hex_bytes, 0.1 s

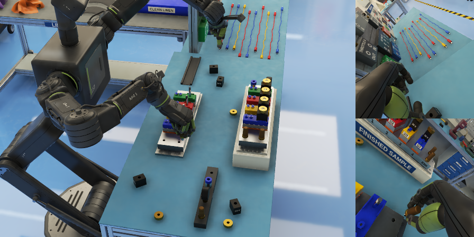R -18 1032 1238, 1 100 0, 98 -1 -21, 9, tips 16 35 124, 24 59 125, 6 59 126, -10 43 56, -22 41 51. L 152 991 1763, 1 100 3, -24 3 -97, 24, tips 17 -20 106, 16 -74 107, 7 -44 74, -10 -40 66, -21 -39 60. Base. Camera 1122, -2 62 79, 100 3 0

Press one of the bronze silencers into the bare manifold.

8347BE828800800800FFF800800800800800800800800800800800800800800800800800800800800800BF6800800800800800800800800800800800800800800800800800800
